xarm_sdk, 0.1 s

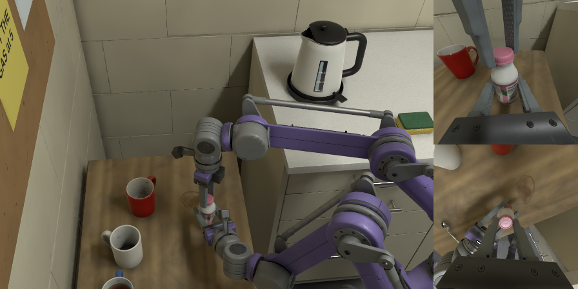R 522 146 134, 0 -1 -100, 23 -97 1, 33. L 537 137 59, 81 -47 -34, -50 -87 0, 41. Camera 22 770 1201, 41 -54 -73, -78 -63 3
right.set_servo_cartesian([521.6, 146.2, 134.1, 179.6, 0.0, 13.1])
right.set_gripper_position(346)
left.set_servo_cartesian([536.9, 136.9, 59.5, -179.8, -70.2, -30.3])
left.set_gripper_position(435)

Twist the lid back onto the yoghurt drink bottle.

right.set_servo_cartesian([521.7, 147.2, 133.1, 180.1, -0.1, -5.9])
right.set_gripper_position(284)
left.set_servo_cartesian([537.1, 137.1, 60.1, -180.1, -70.1, -30.0])
left.set_gripper_position(380)
